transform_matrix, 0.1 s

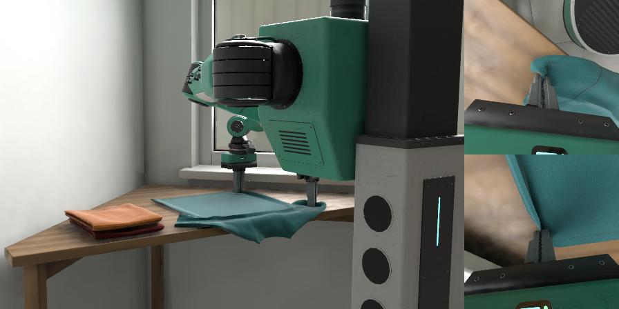R 701 -179 14, 0 0 -100, 1 100 0, 2. L 417 -242 14, -1 1 -100, -42 91 1, 3. Base. Camera -809 863 347, 82 -55 -12, -56 -83 1
right matrix: -1.000 0.009 0.000 0.701 0.009 1.000 0.005 -0.179 0.000 0.005 -1.000 0.014; gripper: 0.002
left matrix: -0.906 -0.423 -0.008 0.417 -0.423 0.906 0.005 -0.242 0.005 0.008 -1.000 0.014; gripper: 0.003
base: 0.000 0.000 0.000

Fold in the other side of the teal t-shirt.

right matrix: -1.000 0.009 -0.001 0.701 0.009 1.000 0.004 -0.178 0.001 0.004 -1.000 0.016; gripper: 0.000
left matrix: -0.906 -0.422 -0.006 0.418 -0.422 0.906 0.008 -0.239 0.002 0.010 -1.000 0.021; gripper: 0.001
